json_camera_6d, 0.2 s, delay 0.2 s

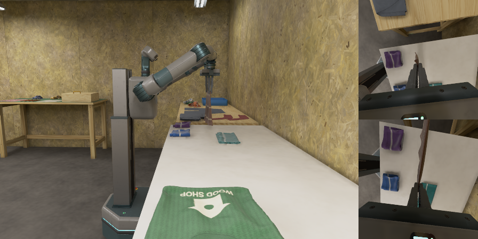R 229 -203 1907, -1 99 16, 100 1 -2, 4. L 232 -238 2127, -1 99 16, 100 1 -3, 4. Base. Camera 1206, 0 -99 -16
{"right": {"position": [0.229, -0.203, 1.907], "rotation": [0.024, -0.156, 0.987, 1.000, 0.011, -0.022], "gripper": 0.004}, "left": {"position": [0.232, -0.238, 2.127], "rotation": [0.027, -0.160, 0.987, 1.000, 0.010, -0.025], "gripper": 0.004}, "base": [0.000, 0.000, 0.000]}

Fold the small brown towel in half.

{"right": {"position": [0.229, -0.202, 1.907], "rotation": [0.017, -0.155, 0.988, 1.000, 0.010, -0.015], "gripper": 0.004}, "left": {"position": [0.232, -0.238, 2.127], "rotation": [0.019, -0.159, 0.987, 1.000, 0.009, -0.018], "gripper": 0.000}, "base": [0.000, 0.000, 0.000]}
